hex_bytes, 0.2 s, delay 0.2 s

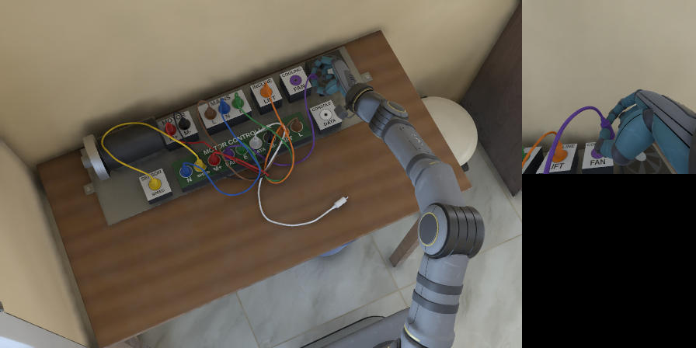R 98 1290 709, -77 60 22, 6 -28 96, 3, tips 15 28 90, 16 49 92, 6 38 53. Base. Camera 1424, -1 94 35, 100 1 0

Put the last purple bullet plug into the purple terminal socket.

7788688F482E8AE926FFF80080E7F38027F37F3800800800800800800
